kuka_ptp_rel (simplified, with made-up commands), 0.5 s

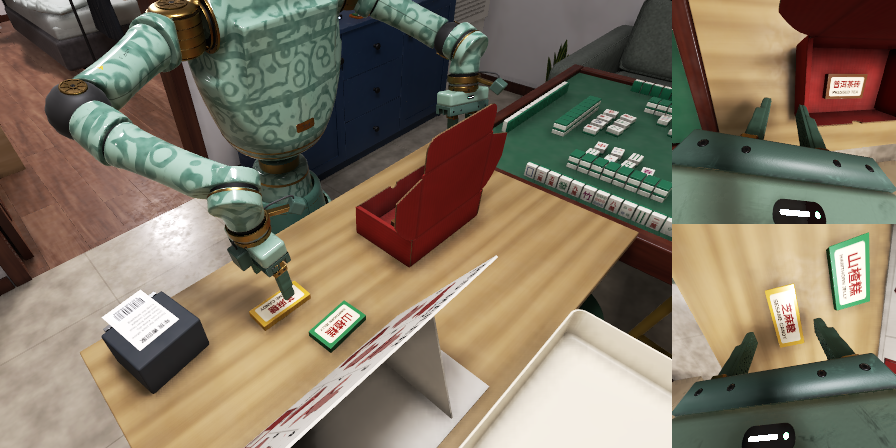R joints 91 62 -100 89 118 -82 -42, 504 -374 861, 1 14 -99, 100 0 1, 80. L joints 62 37 -53 106 99 -116 80, 519 165 912, 20 -15 -97, -24 -97 10, 36. Torso joints 298. Base. Camera 995 -633 1442, -58 49 -65, 68 73 -5

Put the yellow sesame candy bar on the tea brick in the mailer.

R: PTP_REL {A1 -4.96, A2 -3.34, A3 -2.75, A4 -4.80, A5 -3.96, A6 9.06, A7 -4.87}
R: GRIP(76.7)
L: PTP_REL {A1 0.26, A2 0.16, A3 -0.03, A4 0.37, A5 0.35, A6 -0.24, A7 0.40}
SET_torso({t1 -1.5})
